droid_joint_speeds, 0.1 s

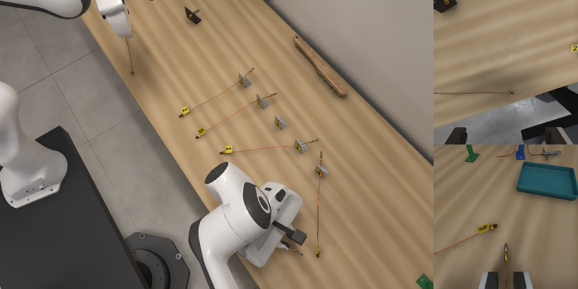R joints -50 60 80 131 -98 103 -33, 559 -280 60, 26 -69 -68, -94 -35 0, 15. L joints 61 -30 -71 135 -30 56 -190, 534 468 211, 7 -6 -100, -33 -94 3, 80. Camera 402 -320 954, 16 37 -91, 83 -55 -8

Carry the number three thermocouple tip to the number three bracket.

[-0.02, 0.01, -0.05, 0.01, -0.05, -0.04, 0.00, 0.81, -0.01, 0.00, 0.01, 0.00, 0.00, 0.00, 0.00, 0.00]
